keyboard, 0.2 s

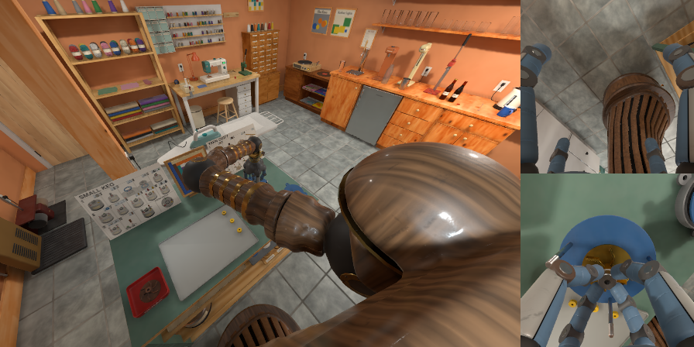R -31 816 723, 0 100 0, 32 0 -95, 21, tips 0 -20 179, 20 0 178, -1 21 179, -21 -1 179. L -463 925 -399, 0 100 0, -76 0 65, 195, tips 0 110 179, 110 0 179, 0 -110 179, -110 0 179. Base. Head -36 46. Camera 1791, 0 72 70, 100 0 0

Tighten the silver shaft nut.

R> d1 r1 w1 e15 thumb 0 -6 2 index 8 -1 3 middle 0 8 3 ring -8 0 3
